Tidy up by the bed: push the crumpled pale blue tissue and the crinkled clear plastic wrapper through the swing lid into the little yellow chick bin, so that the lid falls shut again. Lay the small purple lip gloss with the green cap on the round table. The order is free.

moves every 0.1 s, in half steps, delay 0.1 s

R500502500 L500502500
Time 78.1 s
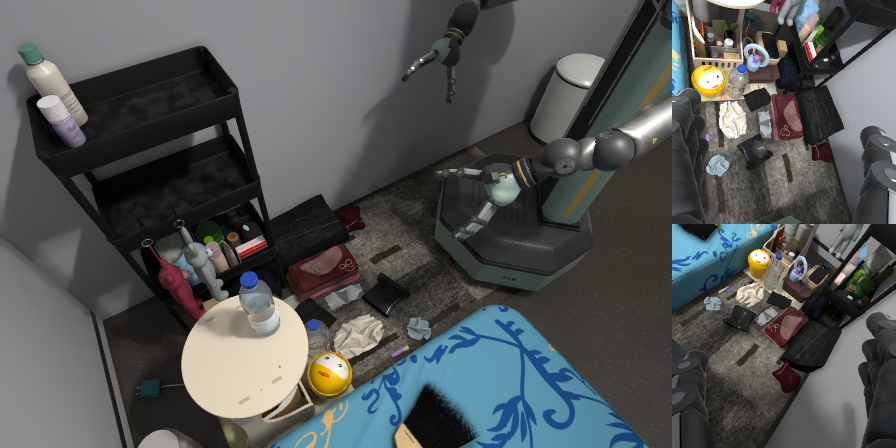C553 R567677519452558434412464532126t500425645i523574647m500574647r477574647e674627585 L563671397422562504478466591126t500576645i523426647m500426647r477426647e687615425

Li500498499r500498499
Li500490495r500490495
Li500486493r500486493
Li500480489r500480489
Li500485491r500485491
Li500487491r500487491
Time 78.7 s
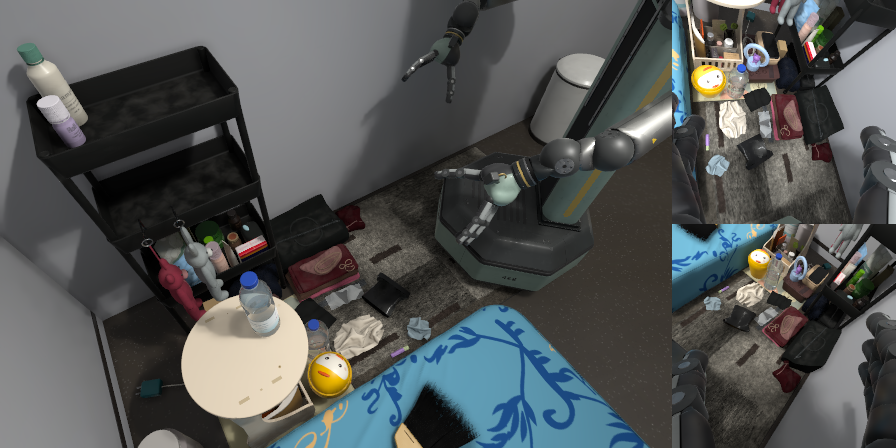C553 R567677519452558434412464532126t500425645i523574647m500574647r477574647e674627585 L562671397422562504478466591126t500576645i523409638m500426647r477409638e687615425

Li500491493r500491493
hold
hold
R500498500 L502504500498506498500t500496500m500504500
R500490498500500502500 L502506500492514495500t500493500m500508500
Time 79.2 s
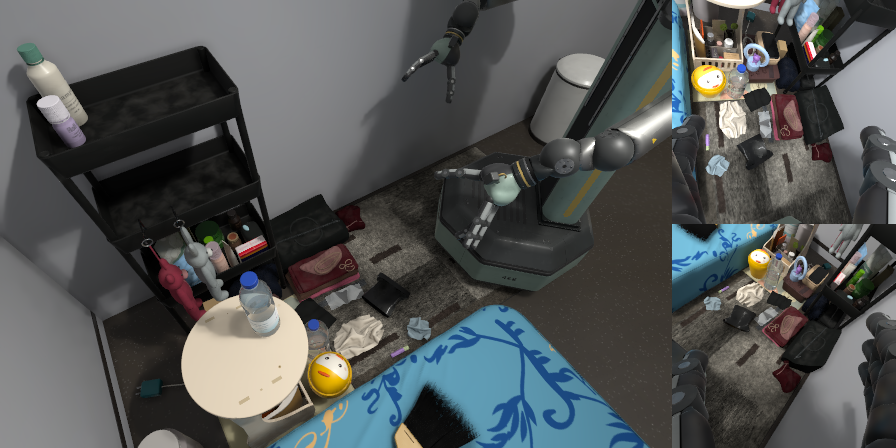C553 R567677519452558434412464532126t500425645i523574647m500574647r477574647e674627585 L562671397422562504478466591126t500576645i523398630m500426647r477398630e687615425

R498484496498500504500 L502508498487520489500t500490500m500510500
R498482494498500506500 L504510498483524487500t500489500m500510500
R498480494498498506500 L504512498483528485500t500491500m500510500
R498478494498498506500 L504512500483530485500t500492500m500511500
R496476494498500506500 L504512500481530485500t500494500m500511500
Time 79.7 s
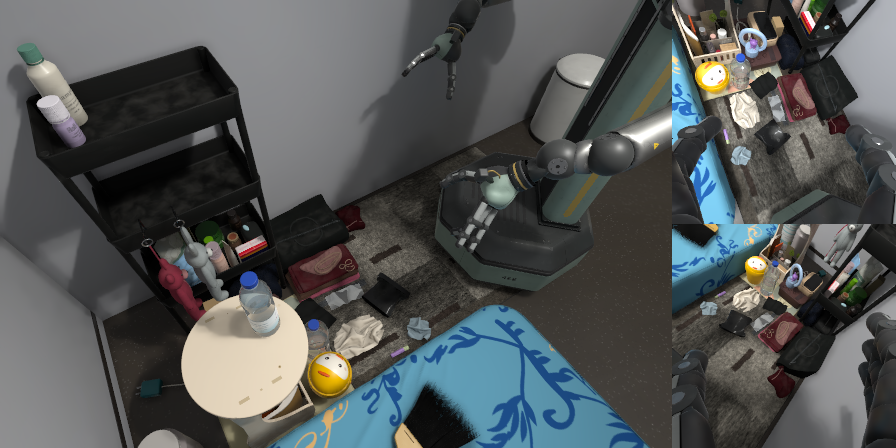C553 R566672518450555433414461532126t500425645i523574647m500574647r477574647e675627585 L563673396431571511496481598103t500562646i523398630m500441647r477398630e685613414

R498474494498500506500 L504512500481530485500t500494500m500511500
R498472494499498508500 L502512498483530485500t500494499m500511500
R498472494499498508500 L502512498483528485500t500493499m500511500
R498470494499498508500 L502510500483528485500t500492499m500512500
R498468494499498508500 L502510502481530485500t500491500m500505500
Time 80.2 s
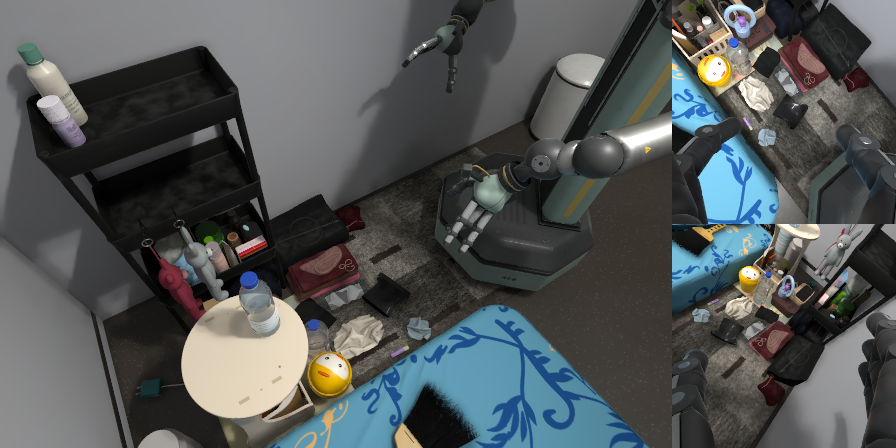C553 R565664516447551432416455532126t500425645i523574647m500574647r477574647e676627585 L564677396445582515522497598077t500553645i523398630m500458647r477398630e679611398

R497470492499500508500 L502510500481530485500t500491500m500505500
R499468492499500508500 L502512500483528485500t500491500m500504500
R502468494499498508500 L502512500483528485500t500491500
R502468494499498508500 L504512502483530485500t500491500
R500466494497498508500 L502510502483528485500t500497500m500507499
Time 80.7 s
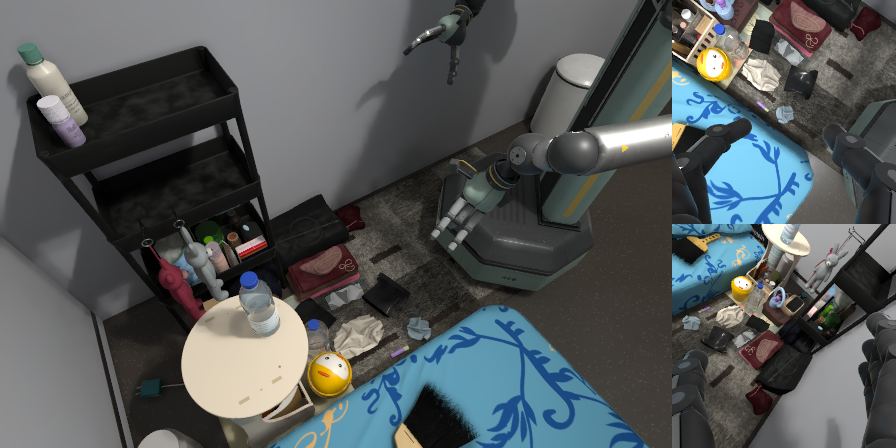C553 R565654514444546431419450531126t500425645i523574647m500574647r477574647e677627586 L565680396461591513548508587058t500541645i523398630m500465647r477398630e668608385

R500466494497498508500 L502510502481528485500t500491498i500502502m500517496r500502502
R502468496499498508500 L502512502481530485500t500498500i500500499m500499500r500500499
R504470496499500508500 L504512502483530485500t500498500
R504468494499500508500 L502512502483530483500i500498498r500498498
R504468494499498508500 L502512502481528485500i500498498r500498498e429470455
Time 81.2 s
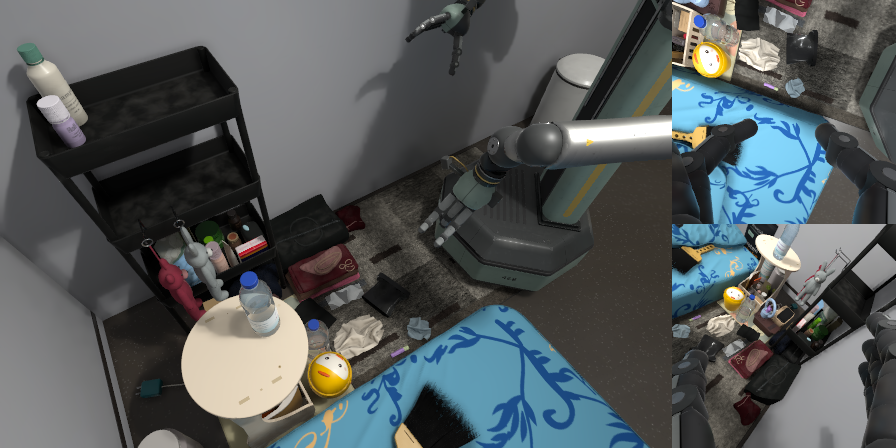C553 R565645512442541430423444531126t500425645i523574647m500574647r477574647e677626586 L566683397477597505572513568050t500536645i523401632m500468646r477401632e655605375

R504470496499498508500 L502512502481528485500e426460451
R506472496498498506500 L504512504483530485500e421458457
R506474496498500506500 L502512504483530485500e415458464
R504476498499500508500 L502510502483528485500i500497498r500497498e412460472
R506478498498498506500 L504510500483528485500e419472486
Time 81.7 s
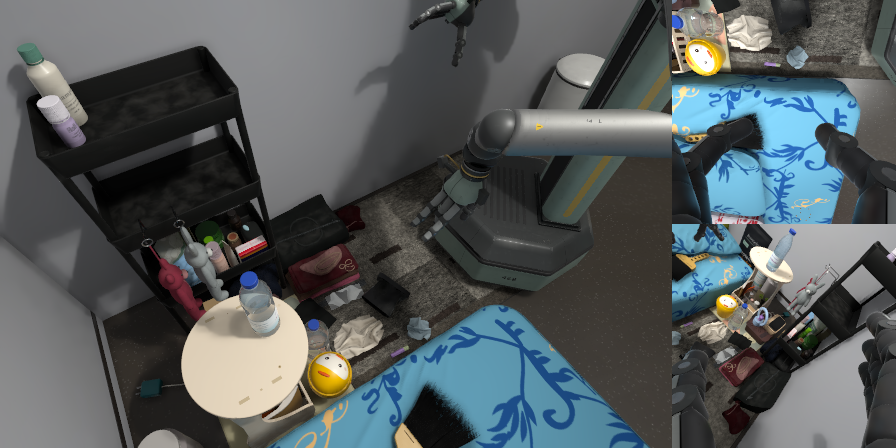C553 R565636511440537429427439531126t500425645i523574647m500574647r477574647e678626587 L566686397491599492589512543052t500536645i523402633m500466647r477402633e635596365

R506478498498498506500 L504512502483528485500i500496496r500496496e432490501
R506480498 L502510504485524489500e444498506
R506484498500500504500 L502506502487518491500e454496505
R504490500 L504504502494512494500
hold
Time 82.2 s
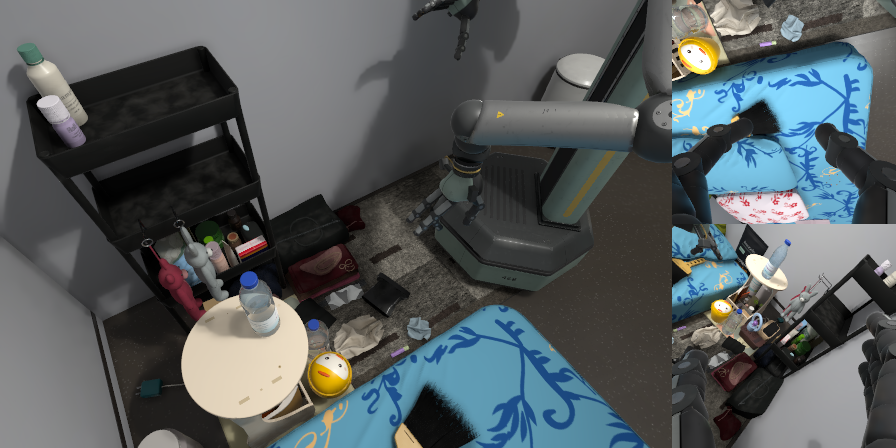C553 R566631510439534428429436530126t500425645i523574647m500574647r477574647e679626587 L567688397499598479597506522052t500536645i523398629m500466647r477398629e618593364

hold
L500502502
hold
hold
hold
R504502502 L504502500
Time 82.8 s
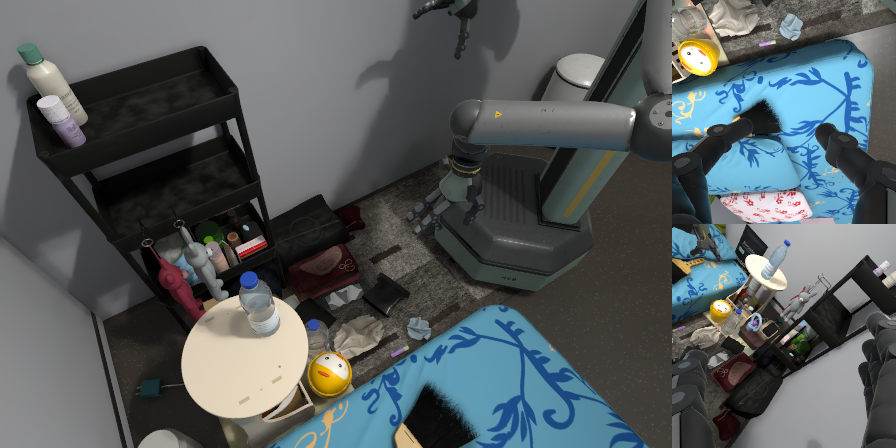C553 R566631510439534428429436530126t500425645i523574647m500574647r477574647e679625587 L567689397499598479598505521052t500536645i523397629m500466647r477397629e617593364

hold
hold
hold
R502504500 L500504502
R502512500e498512498 L500512502e492508499
R502522502e498524498 L502520500e492518499
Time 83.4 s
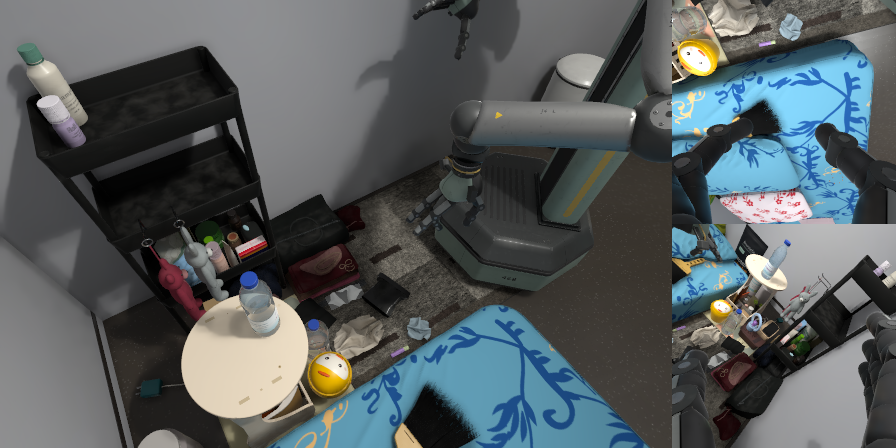C553 R567631510439534428429436530126t500425645i523574647m500574647r477574647e679625587 L567689397499598479598505521052t500536645i523397629m500466647r477397629e617593364

R502532502e498532502 L502530500e496528498
R502538500e498538502 L502540500e498536500
R502546500e500542500 L502548500e498542502
R502554502e502542498 L502554500e500546502
R502552502e500542500 L502550502e498544502
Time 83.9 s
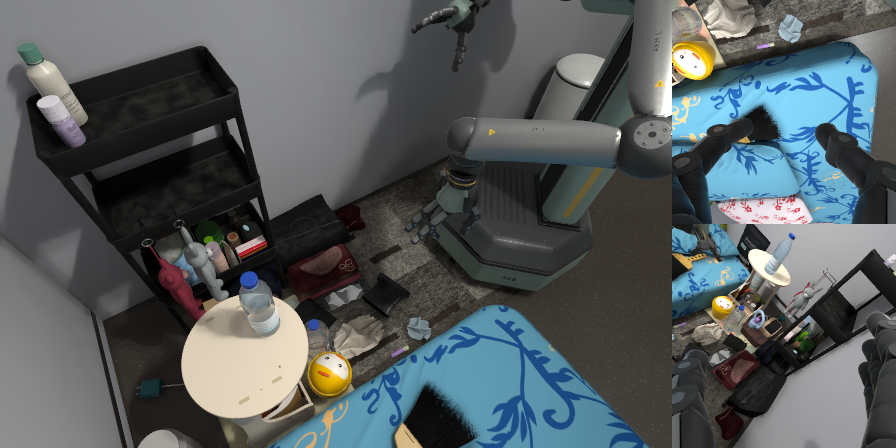C553 R567641510439534428429436530126t500425645i523574647m500574647r477574647e680634586 L567700397499598479598505521052t500536645i523397629m500466647r477397629e617601364

R500546500e498542500 L502544502e498542500
R500540500e496540502 L500538500e496538500
R502540502e498540502 L500540500e496538500
R502542502e500540502 L500542500e496538500
R502540500e498540502 L502542500e498540500
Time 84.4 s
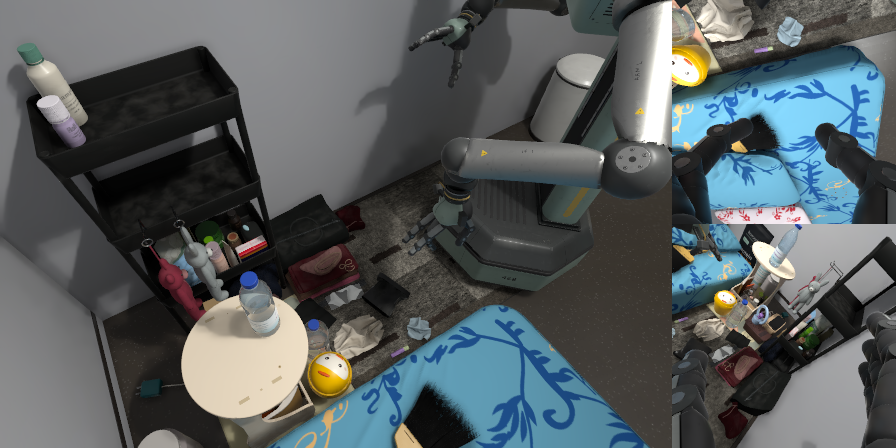C553 R567654510439534428429436530126t500425645i523574647m500574647r477574647e680646586 L567712397499598479598505521052t500536645i523397629m500466647r477397629e617613364

R502542500e498540502 L502542500e498540500
R502540502e498540502 L502540502e496538500
R502542502e498540502 L502540502e496540500
R502542500e498540500 L500540500e498540500
R502540500e498540502 L500540500e498538500
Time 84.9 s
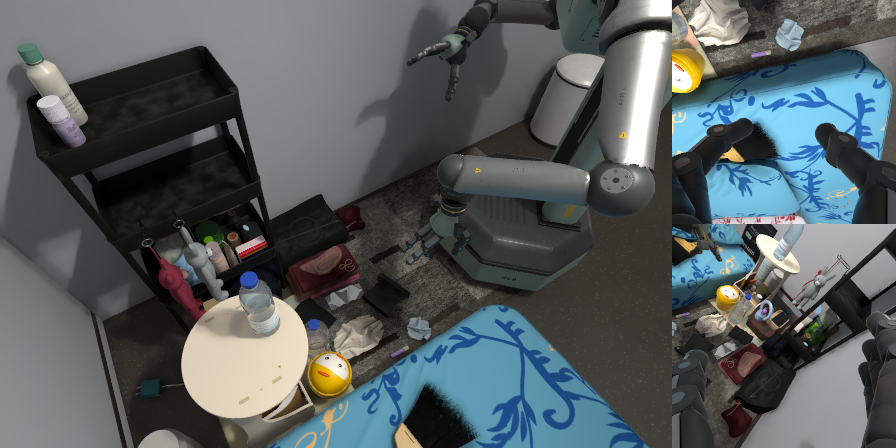C553 R567665510439534428429436530126t500425645i523574647m500574647r477574647e680657586 L567723397499598479598505521052t500536645i523397629m500466647r477397629e617625364

R502540502e498540502 L502540500e496538500
R500542502e498542502 L502540500e496538498
R500542500e498542502 L502542500e496540500
R502542500e498540502 L500542500e498540500
R502542502e498540502 L500542500e498540500
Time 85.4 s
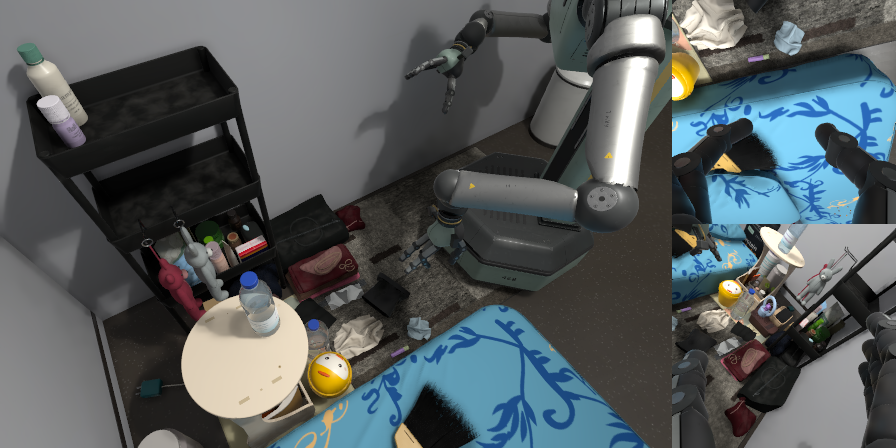C553 R567676510439534428429436530126t500425645i523574647m500574647r477574647e680668586 L567734397499598479598505521052t500536645i523397629m500466647r477397629e617636364

R502542502e498540500 L500542500e496540500
R502542500e498540500 L502542500e496540500
R502538500e496540502 L502536500e496536498
R502528500e494538506 L502528500e494532496
R500516502e494526504 L500516500e496520498
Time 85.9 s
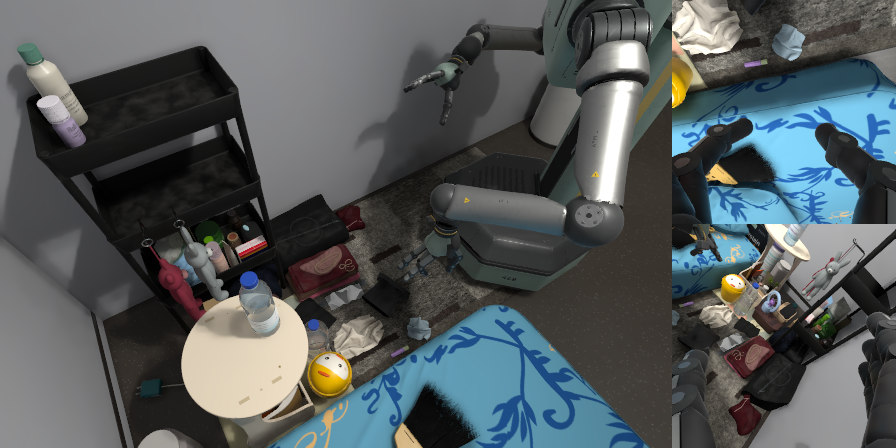C553 R567687510439534428429436530126t500425645i523574647m500574647r477574647e680680586 L567745397499598479598505521052t500536645i523397629m500466647r477397629e617647364

R500508502e496508502 L500506500e496508500
L502504502e496500502
L502504502
hold
hold
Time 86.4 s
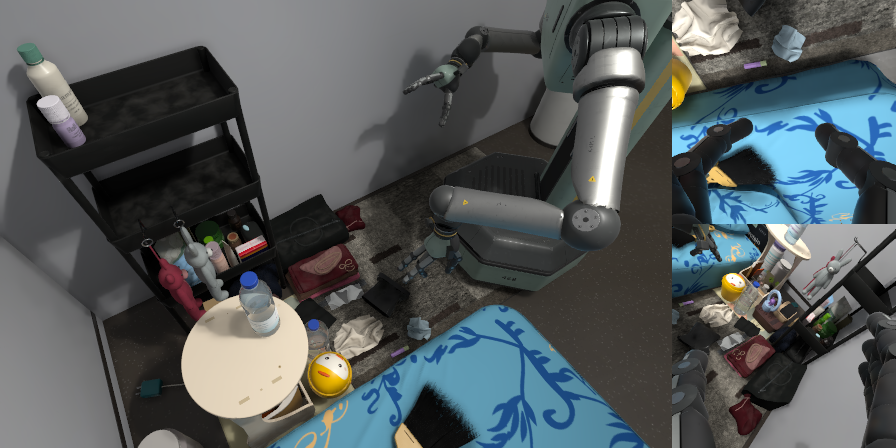C553 R567688510439534428429436530126t500425645i523574647m500574647r477574647e679683587 L567746397499598479598505521052t500536645i523397629m500466647r477397629e616650364

R502504500
R502508500 L502508500
R502516500e500514500 L502516500e498516502
R502526502e498526502 L500526500e496528500
R500536502e498536502 L500534500e496534500
R500542500e498538502 L500542500e496538500
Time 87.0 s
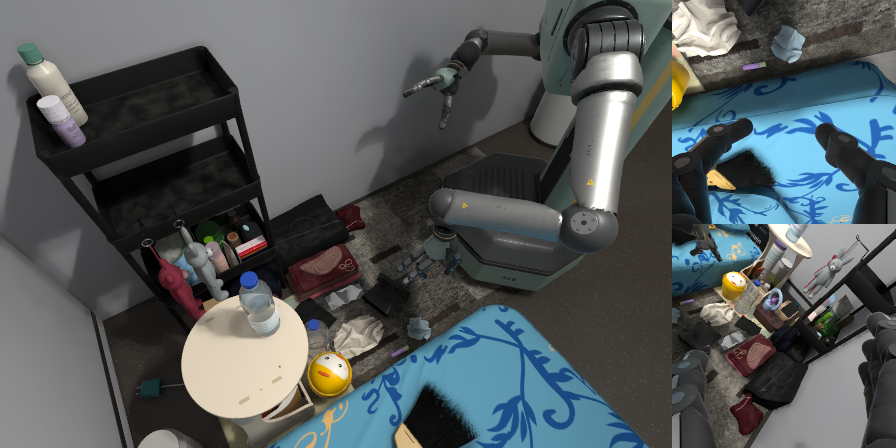C553 R567691510439534428429436530126t500425645i523574647m500574647r477574647e679686586 L567749397499598479598505521052t500536645i523397629m500466647r477397629e617653364

R502550500e502540500 L502552500e498544502
R502552502e504540498 L502552500e500544502
R502546502e500540500 L500544500e498540502
R502542500e498540502 L500540500e496540500
R500542500e498542502 L500542500e498540500
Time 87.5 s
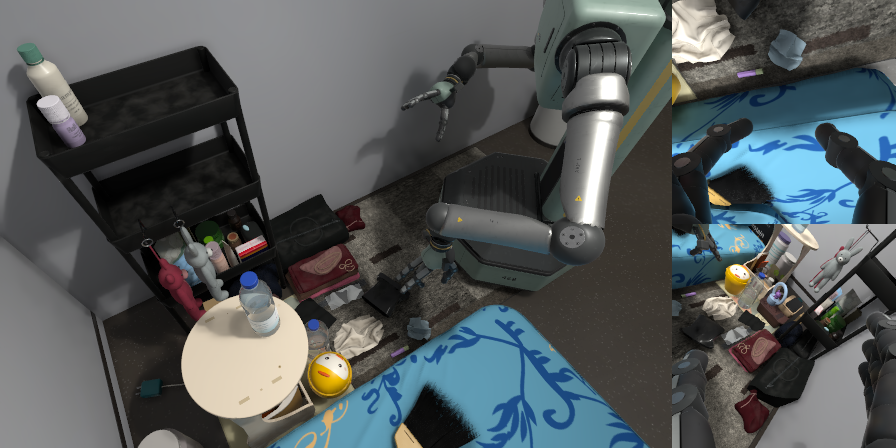C553 R567704510439534428429436530126t500425645i523574647m500574647r477574647e680697586 L567762397499598479598505521052t500536645i523397629m500466647r477397629e617664364

R500542500e498540500 L500542500e498540500
R502540500e498540502 L500540500e496538500
R502542500e498540502 L500542500e496540500
R500540502e498540502 L502540500e496538500
R500542502e498540500 L502540500e498538500
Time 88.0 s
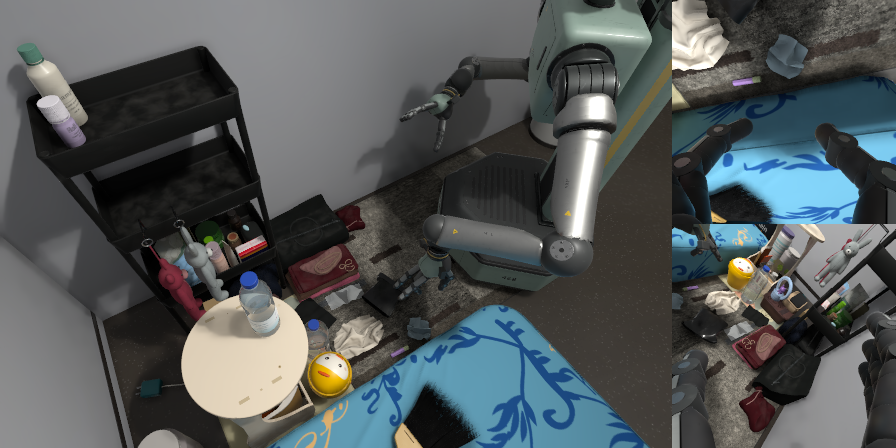C553 R567715510439534428429436530126t500425645i523574647m500574647r477574647e680708586 L567773397499598479598505521052t500536645i523397629m500466647r477397629e617676365

R502542500e498540502 L502540500e498540500
R502542500e498542502 L500542500e496540500
R500542500e498542502 L500542500e496540500
R500542500e498542502 L500542500e496540500
R502544500e500540502 L500544500e498540500
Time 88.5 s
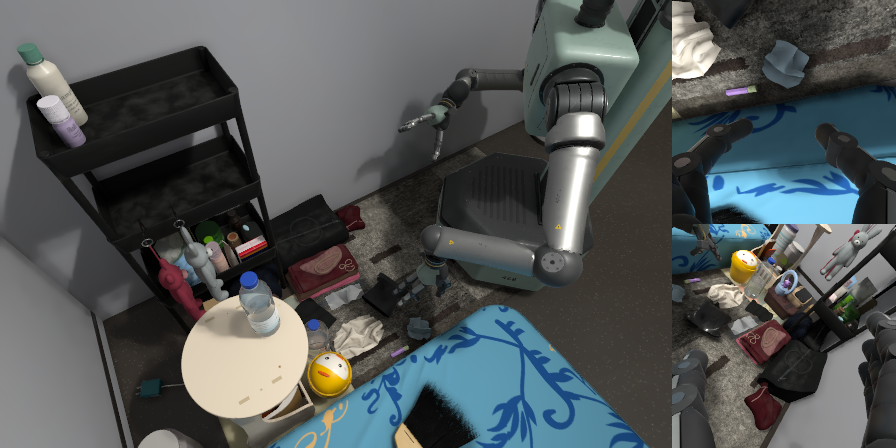C553 R567726510439534428429436530126t500425645i523574647m500574647r477574647e680719586 L567784397499598479598505521052t500536645i523397629m500466647r477397629e617687364

R502542502e500540502 L500542500e498538500
R502544502e500540500 L502542502e498540500
R500540500e498540500 L502540500e496540500
R500540500e498540502 L500540500e496538500
R500540500e498540502 L500540500e496538498
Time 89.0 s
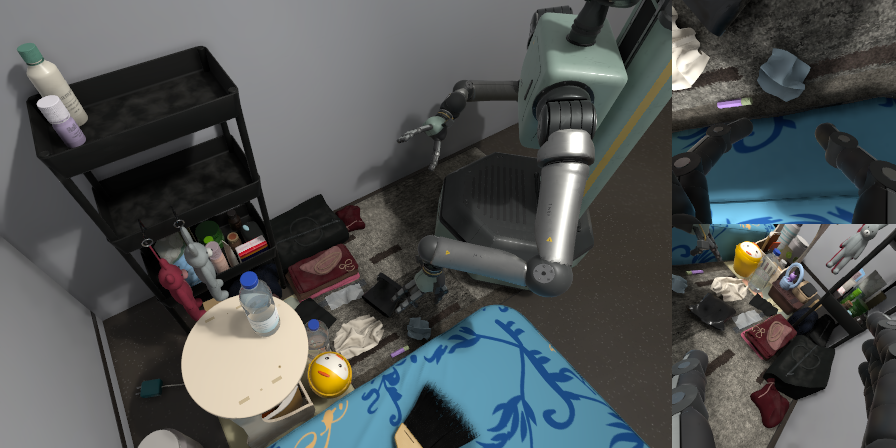C553 R567737510439534428429436530126t500425645i523574647m500574647r477574647e680731586 L567795397499598479598505521052t500536645i523397629m500466647r477397629e617698364

R502536500e496540504 L500534500e496536498
R502524500e494536504 L500524500e496528496
R500514502e496520504 L500514500e496516498
hold
hold
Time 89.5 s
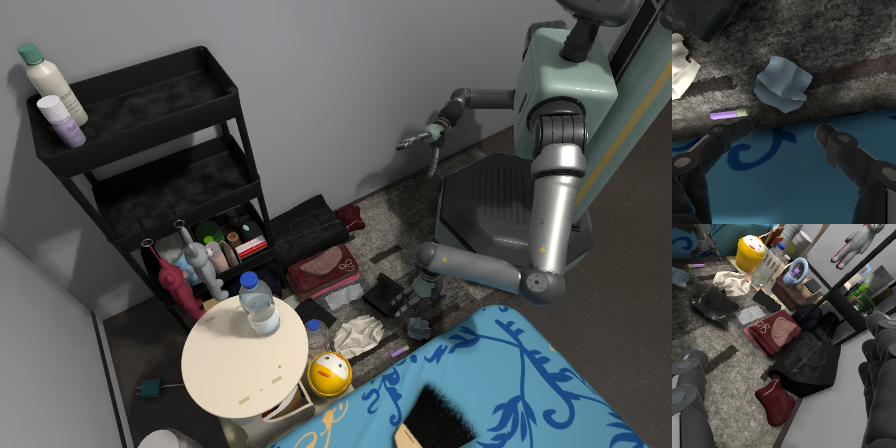C553 R567745510439534428429436530126t500425645i523574647m500574647r477574647e679740587 L567803397499598479598505521052t500536645i523397629m500466647r477397629e616707364

L502504500
R502504500
hold
L500512498m500501500
L499536492498500500500t500496500i500501501m500506499r500501501e496504502
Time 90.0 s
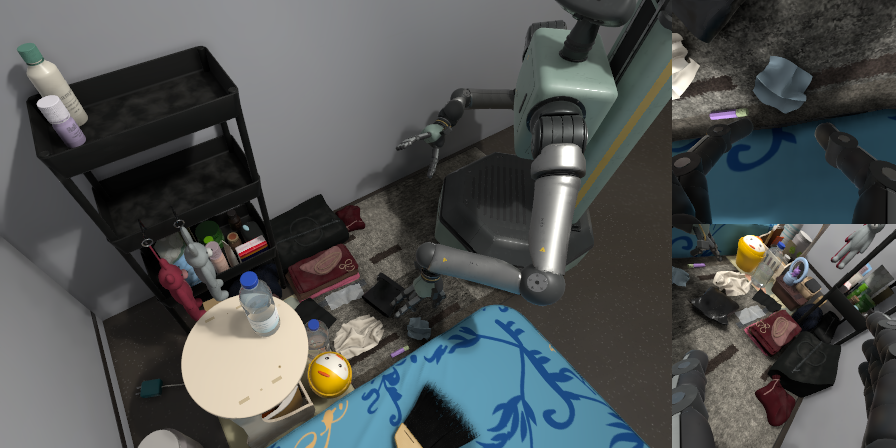C553 R567745510439534428429436530126t500425645i523574647m500574647r477574647e679740587 L567803397499598479598505521052t500536645i523397629m500466647r477397629e617707364

L499560486t500499500i500500501m500501500r500500501
R500502500 L499576482t500498500m500503500
L501580482500500500500m500499500
L499566484
L497548488i500498498m500499500r500498498
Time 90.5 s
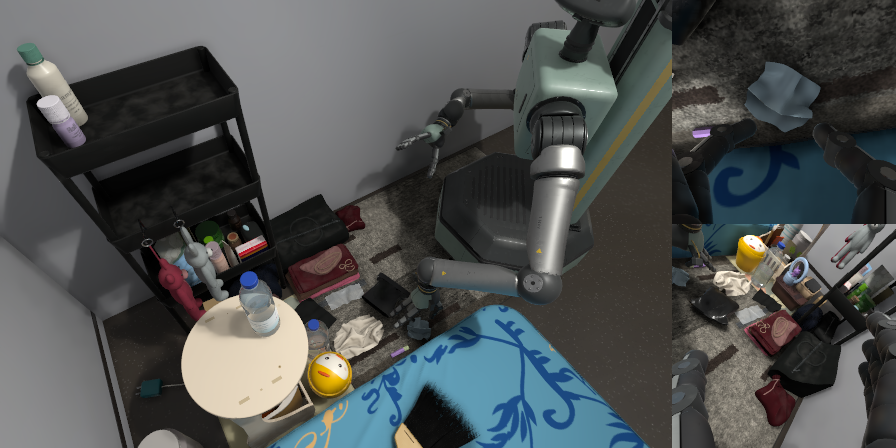C553 R567745510439534428429436530126t500425645i523574647m500574647r477574647e679740587 L567819393500598478598505521047t500534645i523398630m500469646r477398630e618712367

L499538490i500498498
L502530494
L500516498
Li500497497
Li500497497
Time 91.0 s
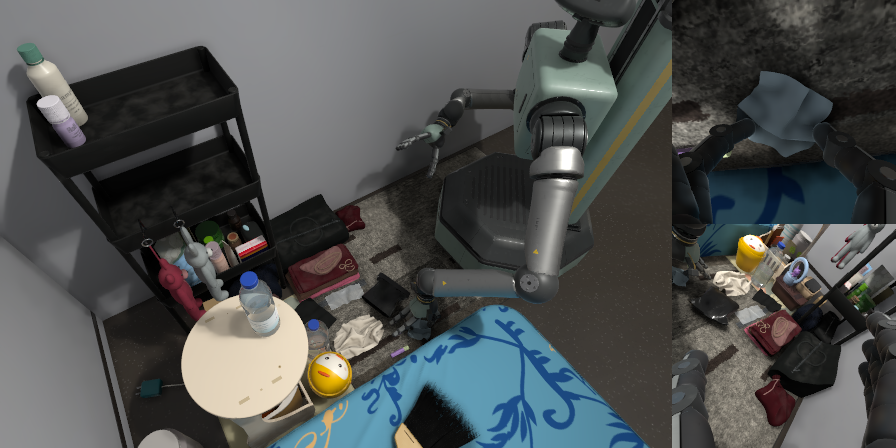C553 R567745510439534428429436530126t500425645i523574647m500574647r477574647e679740587 L567828391500598478598505521048t500534645i523399631m500468646r477399631e618716369

L502502500
hold
L500504498
L500506500
L500506500
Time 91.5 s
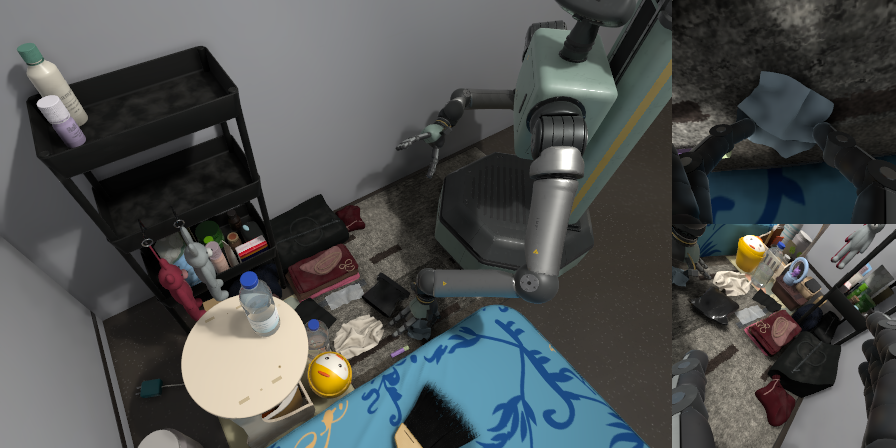C553 R567745510439534428429436530126t500425645i523574647m500574647r477574647e679740587 L567829391499598478598505521048t500534645i523399631m500468646r477399631e619716369

L500504500
L500504500
L500506500
hold
L500504500t500497500i500498498m500502500r500498498
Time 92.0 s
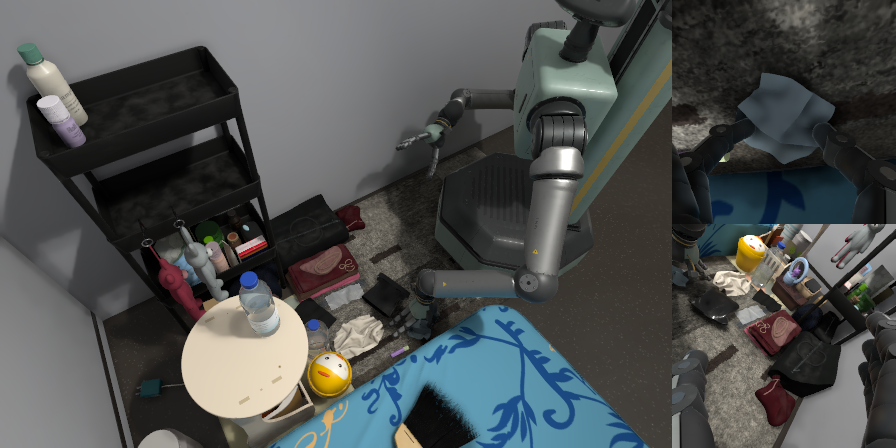C553 R567745510439534428429436530126t500425645i523574647m500574647r477574647e679740587 L567830391499598478598505521048t500534645i523399631m500468646r477399631e619716370

L500504500t500495500m500505500
L500506500
Lt500495500m500505500
L500504500t500495500m500505500
L500506500t500495500
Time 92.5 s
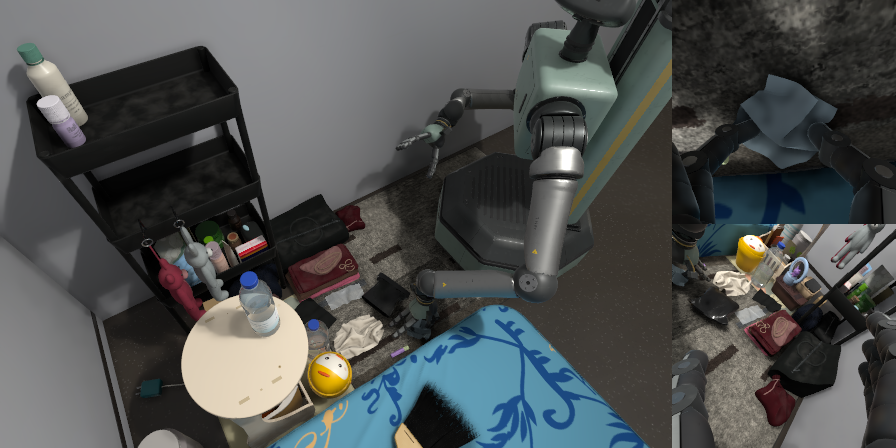C553 R567745510439534428429436530126t500425645i523574647m500574647r477574647e679740587 L567831391499598478598505521037t500529645i523400632m500474646r477399631e619717370

Lt500495500m500505500
L500506500t500495500m500504500
L498508500t500495500m500504500
Lt500495500m500504500
Lt500495500m500504500
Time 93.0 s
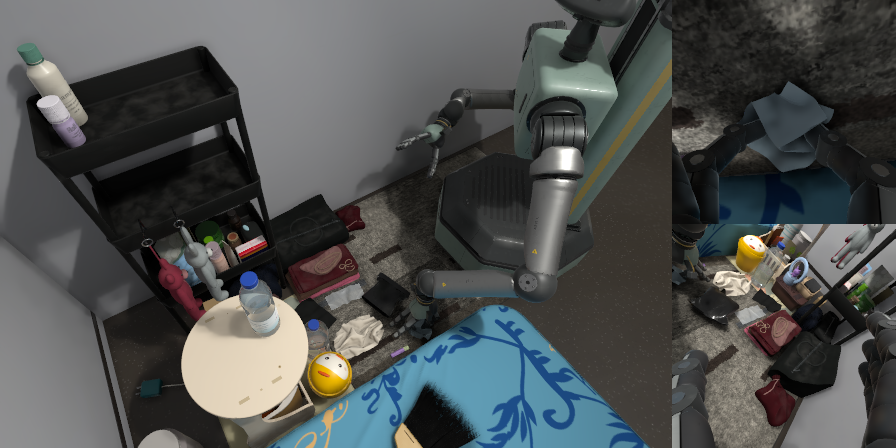C553 R567745510439534428429436530126t500425645i523574647m500574647r477574647e679740587 L567831391500598478598504521029t500527645i523400632m500480646r477399631e619717371

L498506500t500494500m500504500
Lm500504500
Lt500494499m500504500
Lt500494499m500505500
Lm500505500
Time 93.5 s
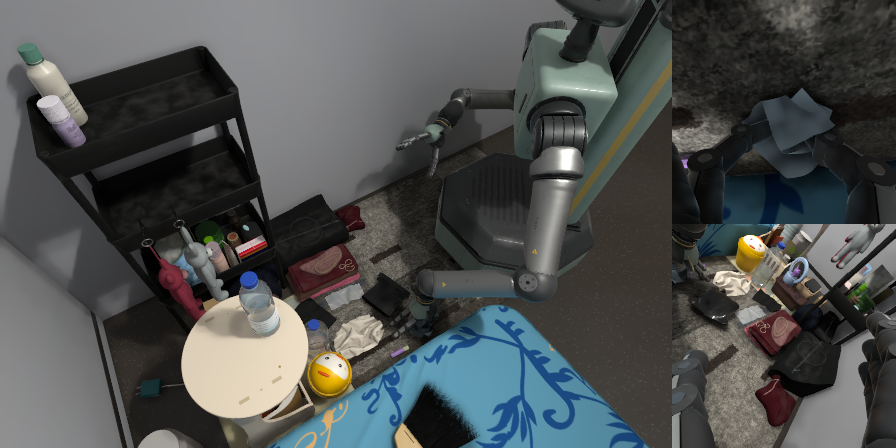C553 R567745510439534428429436530126t500425645i523574647m500574647r477574647e679740587 L567831391500598478598504521020t500523645i523400632m500485646r477399631e618717371

Lt500495500m500505500
Lt500495500m500505500
Lm500505500r500498498
Lt500495500m500505500
L498508498t500495500m500505500
